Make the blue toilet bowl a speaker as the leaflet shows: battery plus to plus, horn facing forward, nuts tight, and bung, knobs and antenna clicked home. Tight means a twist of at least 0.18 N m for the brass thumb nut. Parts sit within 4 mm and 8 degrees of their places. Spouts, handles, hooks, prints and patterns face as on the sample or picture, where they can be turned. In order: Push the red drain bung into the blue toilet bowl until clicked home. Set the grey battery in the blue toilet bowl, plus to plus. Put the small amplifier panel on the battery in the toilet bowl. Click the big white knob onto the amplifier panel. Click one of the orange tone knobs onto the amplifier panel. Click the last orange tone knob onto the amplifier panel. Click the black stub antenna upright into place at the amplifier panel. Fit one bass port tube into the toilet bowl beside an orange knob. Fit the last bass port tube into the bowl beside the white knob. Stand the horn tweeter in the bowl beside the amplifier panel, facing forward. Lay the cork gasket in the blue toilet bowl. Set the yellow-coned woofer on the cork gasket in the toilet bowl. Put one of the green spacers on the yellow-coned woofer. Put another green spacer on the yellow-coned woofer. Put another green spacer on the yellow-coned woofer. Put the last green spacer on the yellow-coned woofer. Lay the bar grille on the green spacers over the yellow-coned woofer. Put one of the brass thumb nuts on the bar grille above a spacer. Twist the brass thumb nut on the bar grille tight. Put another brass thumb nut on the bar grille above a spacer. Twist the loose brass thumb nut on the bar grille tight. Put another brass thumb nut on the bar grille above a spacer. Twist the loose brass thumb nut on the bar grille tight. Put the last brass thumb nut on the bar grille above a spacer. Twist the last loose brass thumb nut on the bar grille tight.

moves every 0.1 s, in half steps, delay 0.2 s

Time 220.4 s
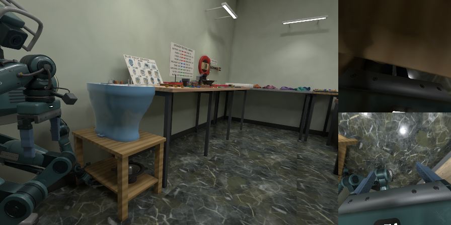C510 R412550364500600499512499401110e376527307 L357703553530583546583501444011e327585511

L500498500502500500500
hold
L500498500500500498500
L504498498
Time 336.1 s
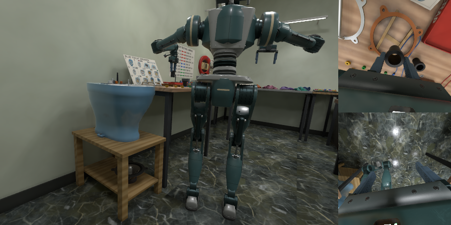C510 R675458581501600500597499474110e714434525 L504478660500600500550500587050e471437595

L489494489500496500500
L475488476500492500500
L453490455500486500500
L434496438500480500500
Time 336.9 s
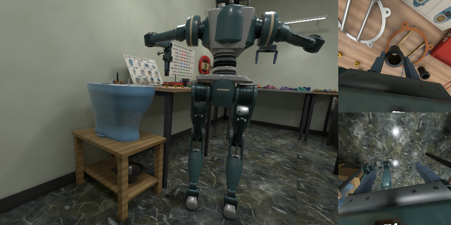C510 R675458581501600500597499474110e714434525 L486476643499600500533500595050e457424574

L417502422500476500500e486404409
L417500422500476500500
L417500422500474500500
L417502422500476500500
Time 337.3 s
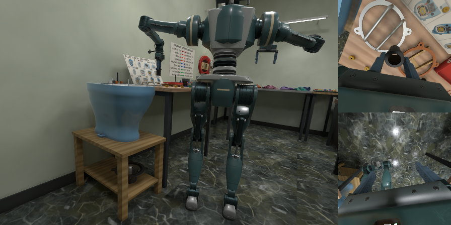C510 R675458581501600500597499474110e714434525 L468477626500600500515500599050e453404555

L419502423500476500500
L419500423498476500500
L417500422498476500500
L417502422500476500500
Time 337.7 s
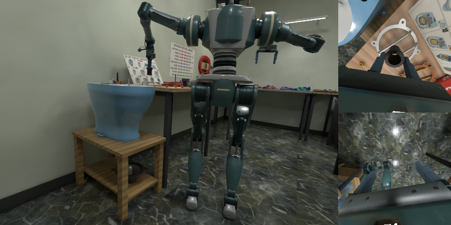C510 R675458581501600500597499474110e714434525 L451477609500600500496500600050e456392541

L419504423500474502500e511490451
L419506423500474502500
L421510423498474500500
L423516427498474500500
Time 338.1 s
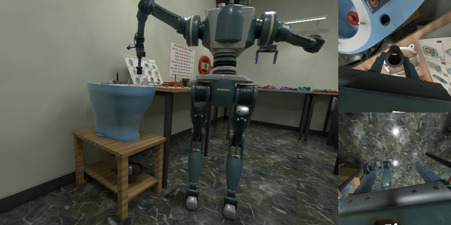C510 R675458581501600500597499474110e714434525 L433478592500600501477499597050e458389530

L436526442500478502500
L455534457500482502500
L477538476
L492538493
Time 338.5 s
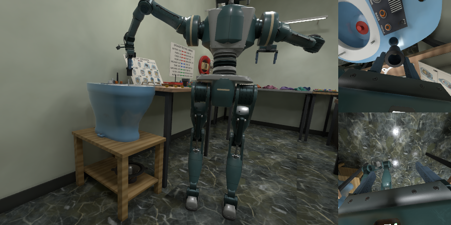C510 R675458581501600500597499474110e714434525 L419483579500600500461500592050e458392527

L500536502
L502534500
L500520500
L500506500500498500500
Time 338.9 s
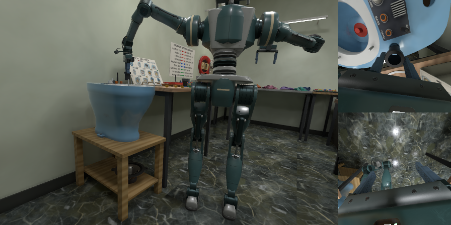C510 R675458581501600500597499474110e714434525 L418491578499600500460500592050e456395529

hold
L502500500500500500500
hold
L500498500
hold
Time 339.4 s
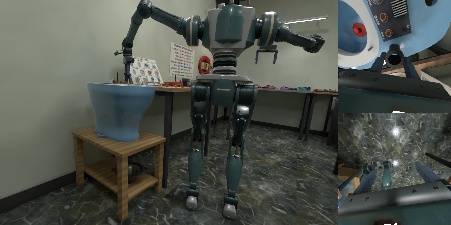C510 R675458581501600500597499474110e714434525 L418492578499600500460500592050e456395529

hold
L500514500
L502528500
L502532500
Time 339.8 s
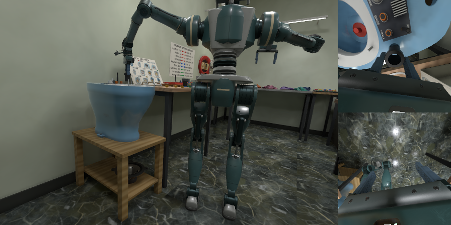C510 R675458581501600500597499474110e714434525 L418494578500600500460500592050e456396530

L500528500
L500530500
L500534500
L500544500
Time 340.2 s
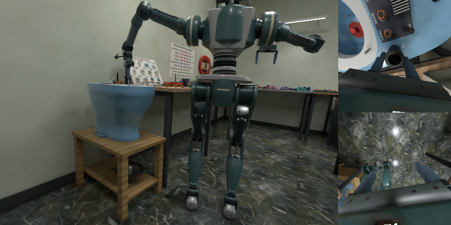C510 R675458581500600500597500474110e714434525 L418499578500600500460499592050e455398532

L500554500
L500550500
L500542500
L500538500
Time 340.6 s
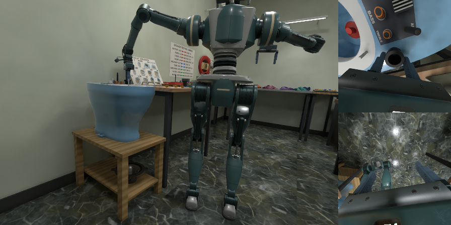C510 R675459581500600500597500474110e714434525 L418505578499600501460499591050e453401534

L500534500
L500528502
hold
hold
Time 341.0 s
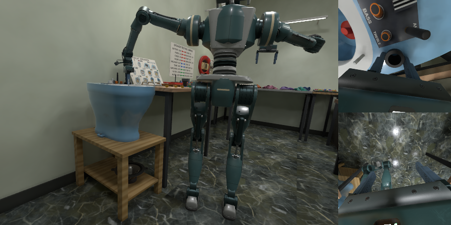C510 R675459581500600500597500474110e714434525 L418509578499600501459499591050e453403536

hold
L500510500498502500512
L500500500
hold
L500496502
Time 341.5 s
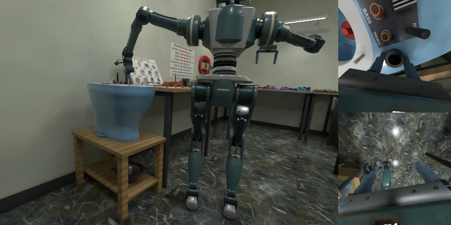C510 R675458581501600500597499474110e714435525 L418509578499600500460500592062e453403536

hold
hold
hold
hold
L500480500
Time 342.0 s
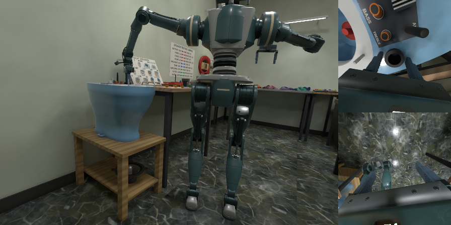C510 R675458581501600500597499474110e714434525 L418509578499600500460500592062e453403536

L500458500
L504430502500508500500
L507410509500518498509
L521402517500524498500
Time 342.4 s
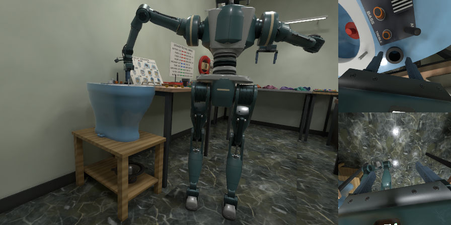C510 R675458581501600500597499474110e714434525 L419500579499600500462500593062e454398532

L536406530500526500500
L553420546500528500500
L566438558500528498500
L574460567500526498500e499494514
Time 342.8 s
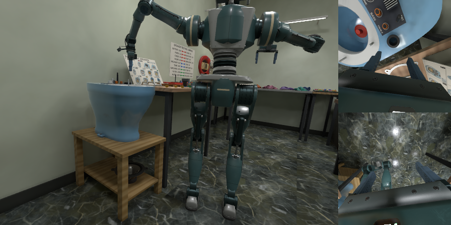C510 R675458581501600500597499474110e714434525 L426480585499600500481500598071e459390527

L579478573500526500500
L583490576500526500500
L585496574500524498500
L585500574500522498500
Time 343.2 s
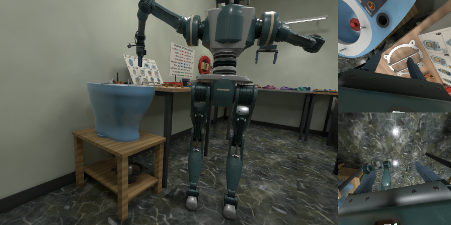C510 R675458581501600500597499474110e714434525 L443474600499600500501500600071e458389533

L583502574502522500500
L583502574502522500500
L583500574500522498500
L583500576500522498500
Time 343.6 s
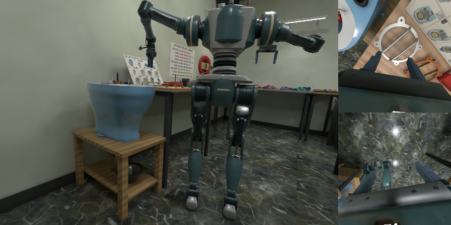C510 R675458581501600500597499474110e714434525 L463474618499600500519500598071e455395545

L583500576500522500500
L585500574500522500500
L585500574502522498500
L583502576502522500500
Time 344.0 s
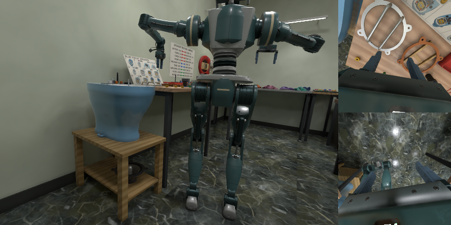C510 R675458581501600500597499474110e714434525 L482473634500600500536500593071e453410563

L583500576500522500500
L585500576500522500500e560588600
L587500574500522500500
L587500574502522500500
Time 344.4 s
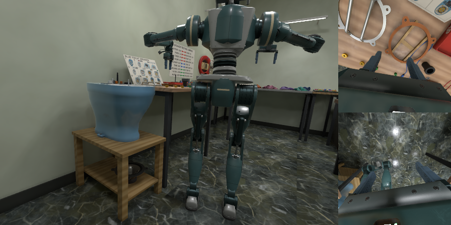C510 R675458581501600500597499474110e714434525 L497474648500600500548500588071e462433584

L585502574502524500500
L585502576500524500500
L585504574500524500500
L585508574502526500500
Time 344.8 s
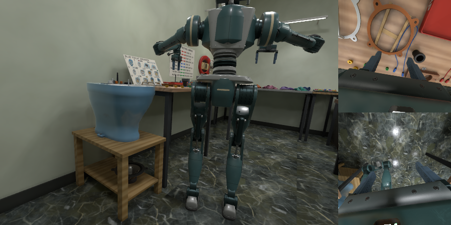C510 R675458581501600500597499474110e714435525 L516474664500600500563500578071e480440602

L580514569502524500500
L564526556502520500500
L545536541502516500500
L523542522502510498500
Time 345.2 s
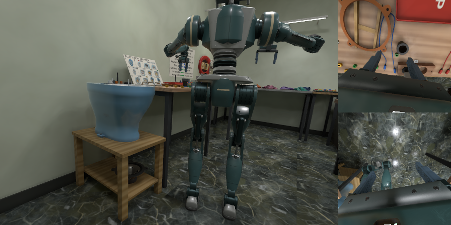C510 R675458581501600500597499474110e714435525 L533477679500600500575501566071e500440614

L506540506
L498538500
L500532500
L500522500
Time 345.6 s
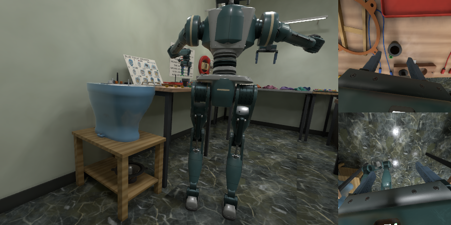C510 R675458581501600500597499474110e714435525 L535485681500600500578500563071e503442615

hold
hold
hold
hold
L500514500
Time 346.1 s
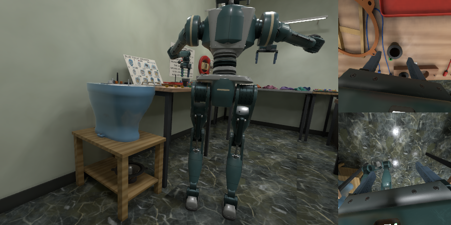C510 R675458581501600500597499474110e714435525 L535488681500600501578499563071e503443614

L500530500498500500491
L500540500
L500542502
L500536500
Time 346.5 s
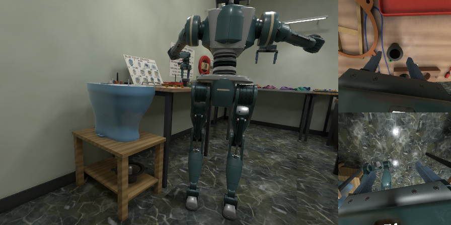C510 R675458581501600500597499474110e714435525 L535493681500600500578500563062e504445614

L500526500
L500514500
hold
hold
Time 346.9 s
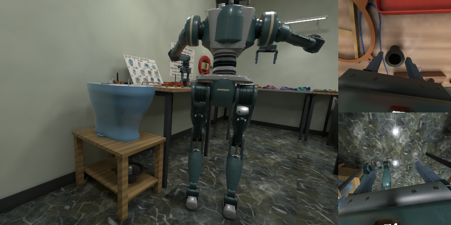C510 R675458581501600500597499474110e714435525 L535499682500600500578500563062e505447613

L500498500500500500473
hold
hold
hold
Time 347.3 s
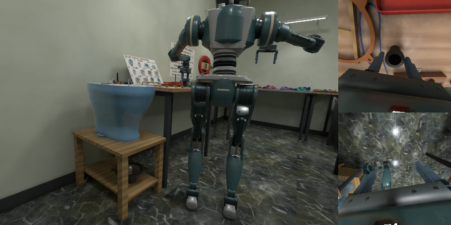C510 R675458581501600500597499474110e714435525 L535499681500600500578500563049e505447613

hold
hold
L500488500500502500500
L500476500500504500500
L500468500500514500500e492482503
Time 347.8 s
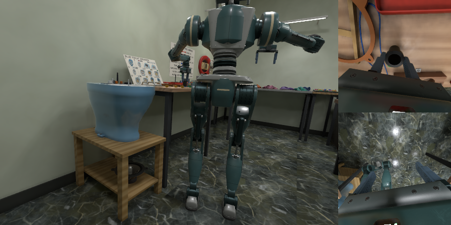C510 R675458581501600500597499474110e714435525 L535498681500600500578500562048e505447613

L498470498500524500500e490480503
L492470495500530500500
L489468491500534500500
L485470489500534500500
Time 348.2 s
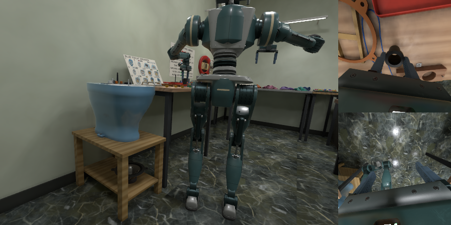C510 R675458581501600500597499474110e714434525 L535491681500600500587500549048e503444614

L481474487500534500500
L479478485500536500500
L475480482500536500500
L473484482500534500500
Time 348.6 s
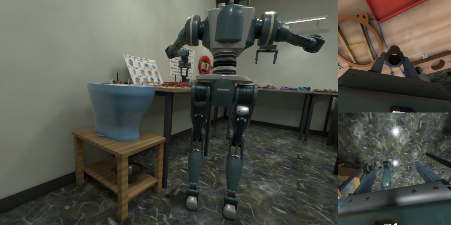C510 R675458581501600500597499474110e714434525 L531486678500600500597500525048e497442612

L473486480500534500500
L471488480498534500500
L471490480498534500500
L471492480500536500500
